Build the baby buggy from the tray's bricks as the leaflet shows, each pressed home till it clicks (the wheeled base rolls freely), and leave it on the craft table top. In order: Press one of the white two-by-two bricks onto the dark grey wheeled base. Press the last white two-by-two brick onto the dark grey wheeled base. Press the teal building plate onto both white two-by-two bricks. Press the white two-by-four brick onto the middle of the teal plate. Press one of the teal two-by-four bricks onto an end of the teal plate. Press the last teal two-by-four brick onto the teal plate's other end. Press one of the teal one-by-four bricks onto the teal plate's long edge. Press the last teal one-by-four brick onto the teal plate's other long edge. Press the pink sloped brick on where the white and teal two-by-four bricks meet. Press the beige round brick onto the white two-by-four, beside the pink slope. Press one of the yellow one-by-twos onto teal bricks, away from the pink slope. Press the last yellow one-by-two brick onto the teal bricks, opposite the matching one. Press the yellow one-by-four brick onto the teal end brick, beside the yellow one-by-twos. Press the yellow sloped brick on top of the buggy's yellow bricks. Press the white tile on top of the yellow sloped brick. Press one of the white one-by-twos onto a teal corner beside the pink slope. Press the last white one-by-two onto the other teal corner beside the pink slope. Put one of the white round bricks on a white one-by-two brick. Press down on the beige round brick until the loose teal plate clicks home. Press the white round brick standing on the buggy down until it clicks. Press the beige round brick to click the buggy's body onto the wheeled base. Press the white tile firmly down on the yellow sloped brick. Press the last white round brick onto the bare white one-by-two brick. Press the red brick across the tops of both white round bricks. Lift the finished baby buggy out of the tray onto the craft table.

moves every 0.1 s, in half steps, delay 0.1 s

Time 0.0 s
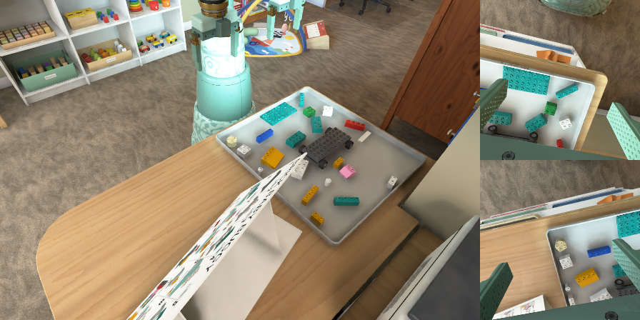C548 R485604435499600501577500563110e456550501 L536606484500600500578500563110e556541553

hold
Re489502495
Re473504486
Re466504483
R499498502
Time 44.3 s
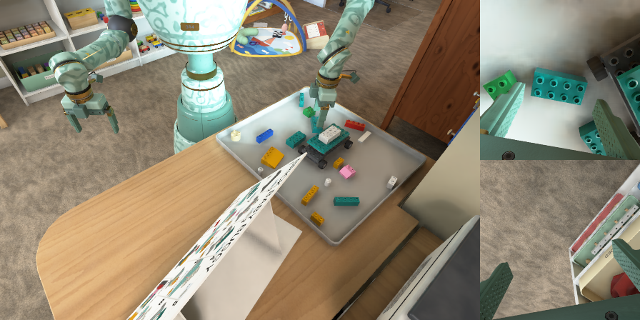C548 R387660425500600501600500498110e403607495 L566655437500600499493499400075e593565495

L502518501502498501500
L502536501
L500540500
L500530500
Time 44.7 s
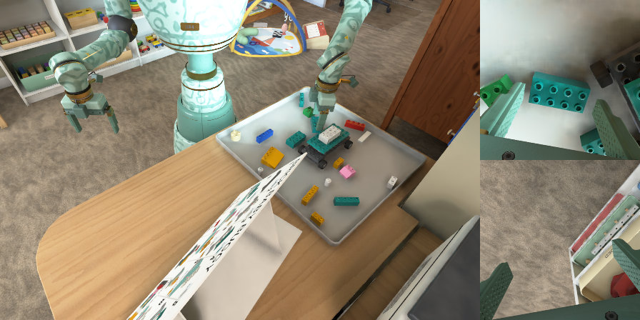C548 R387660425500600501600500498110e403607495 L567660437500600501494501400075e591568495

L500516500
L500506500500500500476
hold
hold
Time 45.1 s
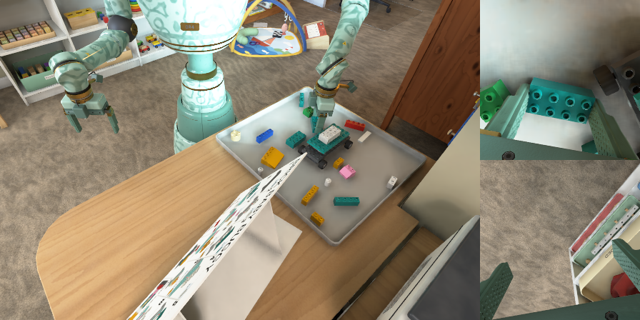C548 R387660425500600501600500498110e403607495 L567664437499600501494501400062e589571494

hold
L502496501
L502482501
L500464500500498500500
L501440498500488500500
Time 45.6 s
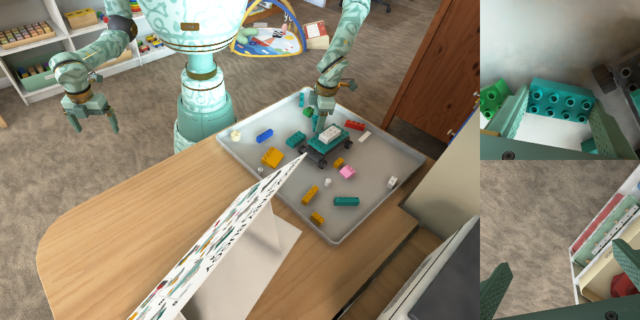C548 R387660425500600501600500498110e403607495 L567661437500600500494500400062e590570494

L502426494500474500500
L510424481500456500500
L519432465502442501500
L529448447501434503500
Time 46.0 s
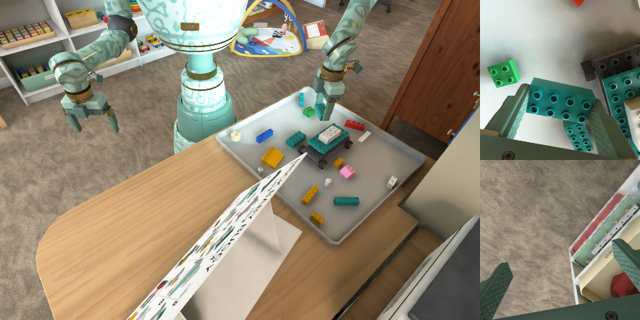C548 R387660425500600501600500498110e403607495 L568646434500600500518500402062e595561494

L535466439499436502500
L535484439498444499500
L531496446498454499500
L521506461500472500500
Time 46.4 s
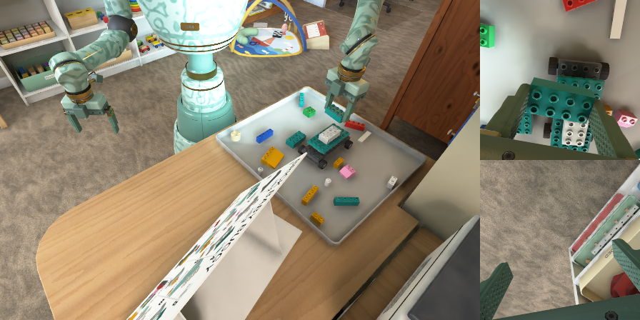C548 R387660425500600501600500498110e403607495 L575641422499600500558501419062e593561489

L514508478
L507506490499498497500
hold
hold
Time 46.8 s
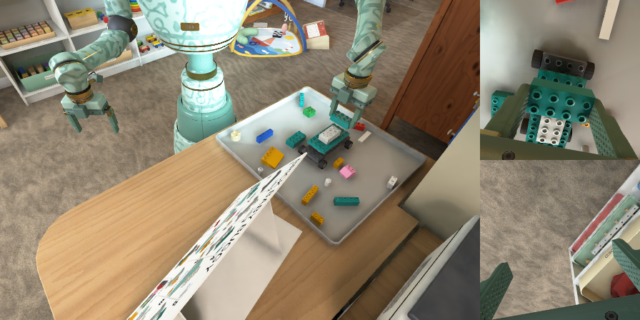C548 R387660425500600501600500498110e403607495 L578642417500600500565500424062e591565485

hold
hold
L500512500502500501500
L500524500
L497530501
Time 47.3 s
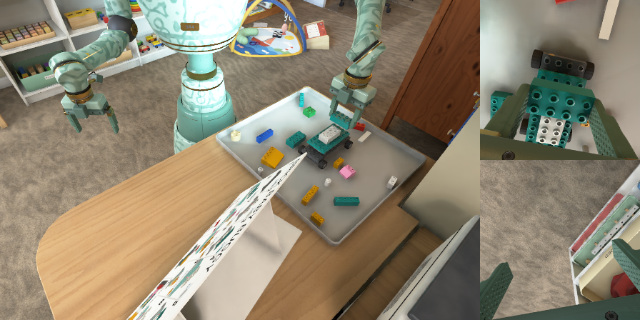C548 R387660425500600501600500498110e403607495 L578643417500600500565500424062e590565485

L498526499
L496516498
L498508499
L503504499
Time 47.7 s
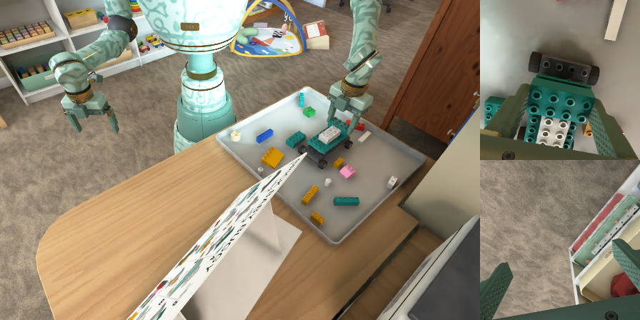C548 R387660425500600501600500498110e403607495 L577648417499600501565501424062e588569484

L503502497
L503506497
L502512501500500500500
L502516501
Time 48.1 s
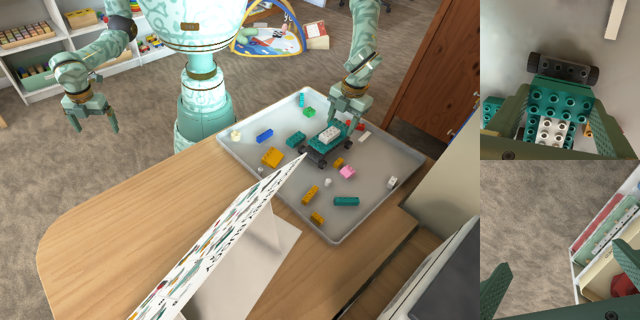C548 R387660425500600501600500498110e403607495 L577649417499600501565501424062e588569484

L502522501
L502526501
L501528503
L501526503
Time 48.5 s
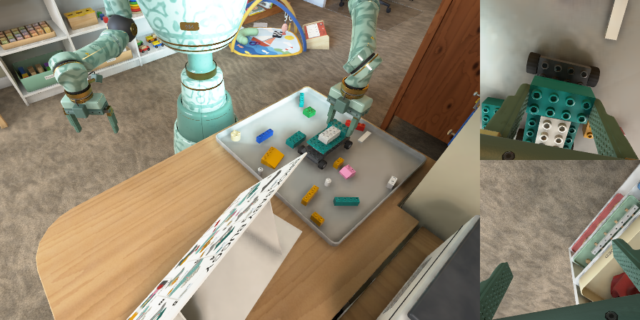C548 R387660425500600501600500498110e403607495 L577649417499600500565501424062e587570483

hold
hold
hold
L503512503
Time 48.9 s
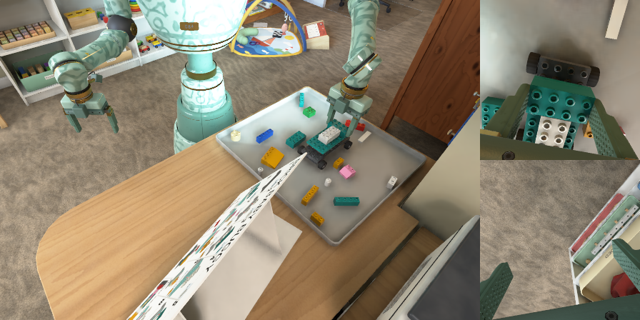C548 R387660425500600501600500498110e403607495 L577649417499600500565501424062e587570483

L503500503500500500510
L501496503500500500507
L498492499
L496476500
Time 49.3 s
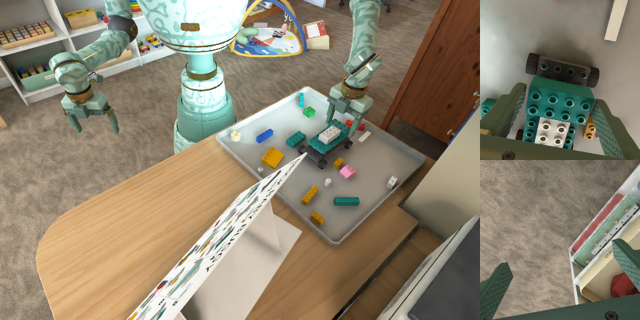C548 R387660424500600501600500498110e403607495 L578649417499600501565501424072e588569484

L491462501500504500500
L477460503500518500500
L457468504502536501510
L448478504500554500509
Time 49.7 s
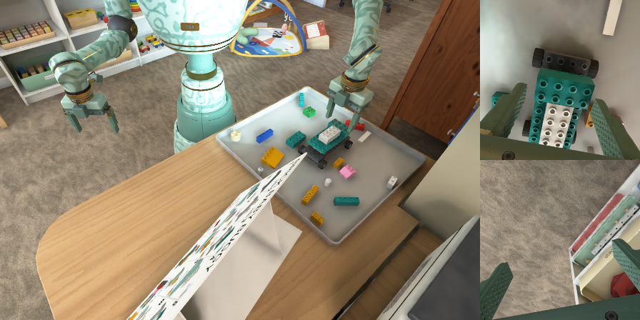C548 R387660425500600501600500498110e403607495 L575643417499600500561501421069e590566485

L446490503500566500500e491514496
L448498504500572500500
L448500504500572500500
L448500504500572500500
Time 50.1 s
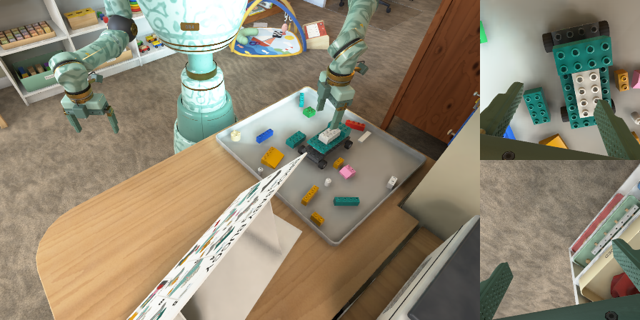C548 R387660425500600501600500498110e403607495 L564640418500600500520501402078e589568484

L448500504500570500500
L448506504502572501500
L454514502500572500500
L460526503500570500500
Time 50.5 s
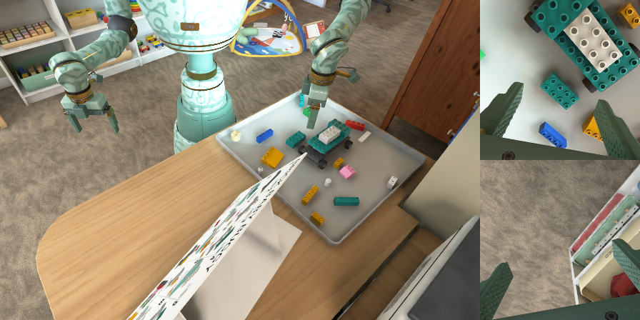C548 R387660425500600501600500498110e403607495 L554641419500600501468501405078e586571481

L471540503500566500500
L481552503500548500500
L491560501499526502500
L497552501
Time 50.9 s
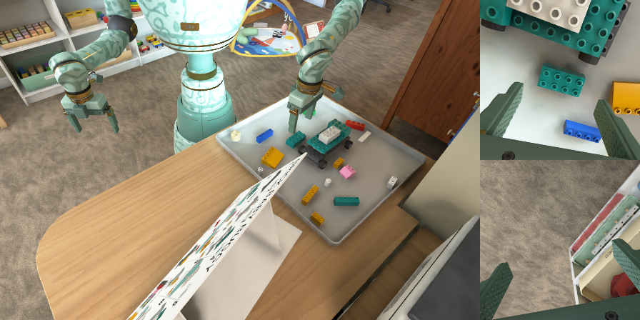C548 R387660425500600501600500498110e403607495 L547649419500600501429501429078e582576480

L500534500498502499500
L500516500
hold
L500500500500500500500
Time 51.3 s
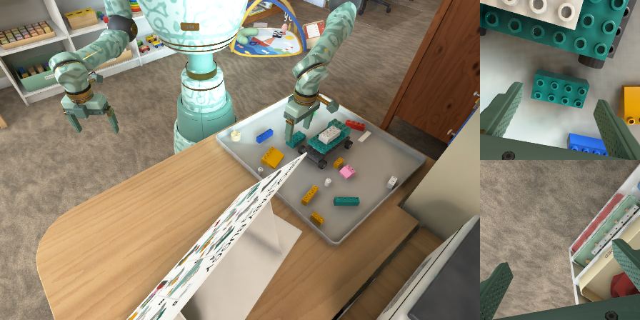C548 R387660425500600501600500498110e403607495 L546657419500600501426500433078e579580480

hold
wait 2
L501514503
L502528501
L499532502
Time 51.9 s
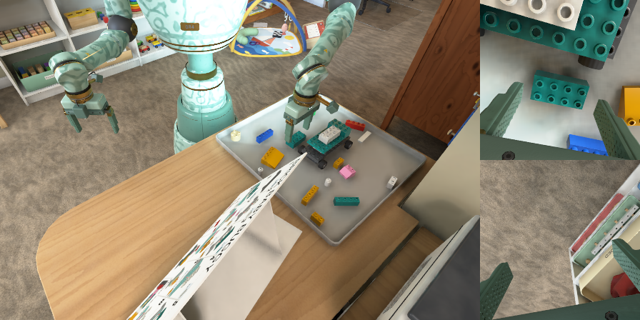C548 R387660425500600501600500498110e403607495 L547658419500600501426500433078e578580480

L499524502
L500514500498498499500
L500504500498500499473
L500500500
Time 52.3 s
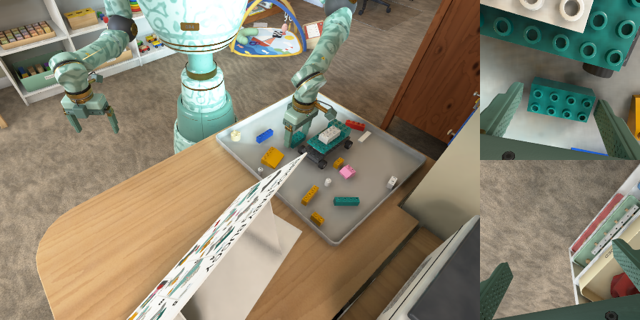C548 R387660425500600501600500498110e403607495 L547663419500600501426500432078e576582480

L500500500500500500500
hold
L500496500
L500480500
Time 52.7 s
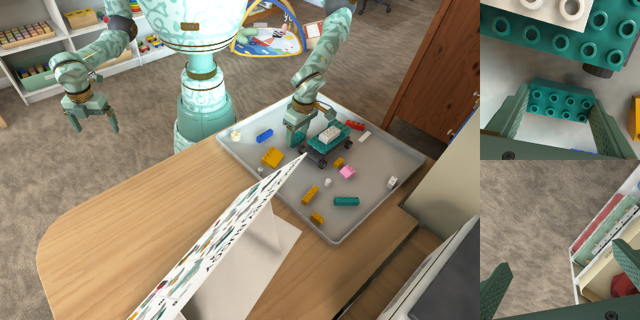C548 R387660425500600501600500498110e403607495 L547664419500600500426500432062e576582480

L500462500
L500442500e520482504
L500430500500496500500
L503436499500476500500
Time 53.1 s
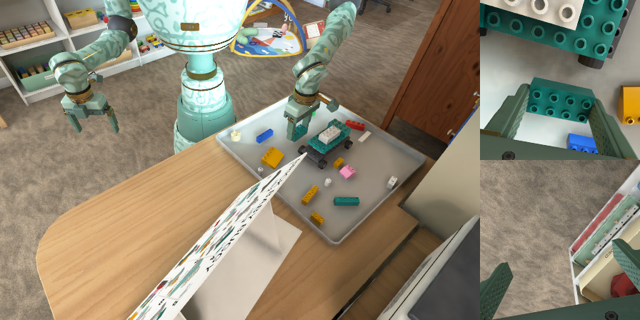C548 R387660425500600501600500498110e403607495 L547654419500600500427500432062e579580480

L505450493502454501500
L509462489502440501500
L511468483500434500500
L516474478500430500500
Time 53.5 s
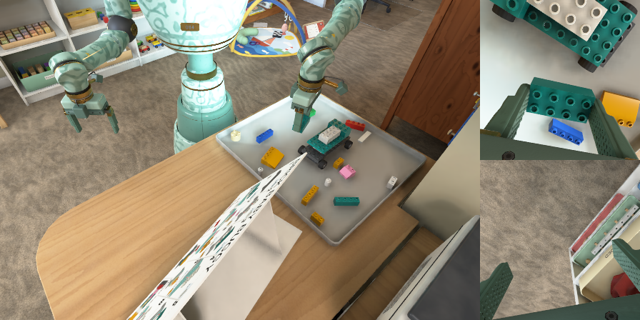C548 R387660425500600501600500498110e403607495 L548644417500600500454500411062e582575480

L519480475500430500500
L521486472499430502500
L523492471500430500500
L523496471500430500500
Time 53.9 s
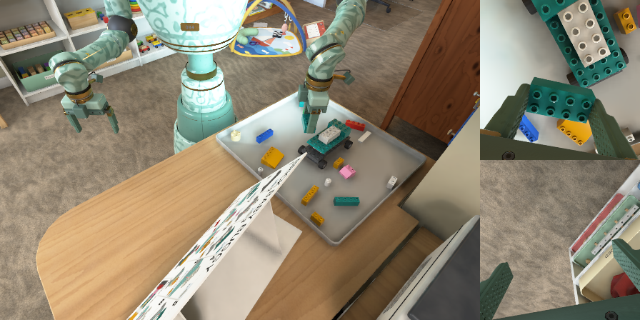C548 R387660425500600501600500498110e403607495 L553641411500600500510500400062e582574476

L521498470498430499500
L521498470498430499500
L523500471498434499500
L520504474500456500500
